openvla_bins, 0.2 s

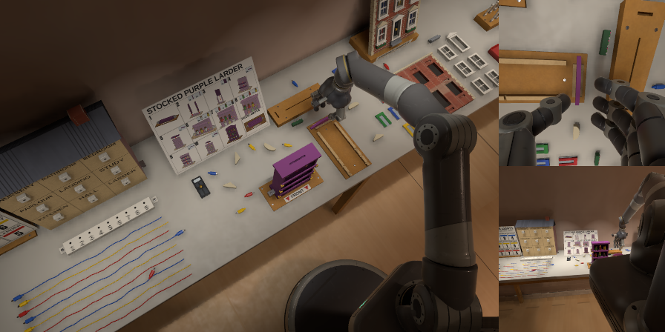R 293 -212 1375, -5 31 95, -52 -82 24, 32, tips 0 -29 176, 30 26 178, 0 26 178, -30 26 178. Base. Camera 1300, 0 -39 -92

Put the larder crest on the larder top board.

127 133 140 128 128 128 53 128 128 128 128 128 128 128 128 128 128 128 128 128 128 128
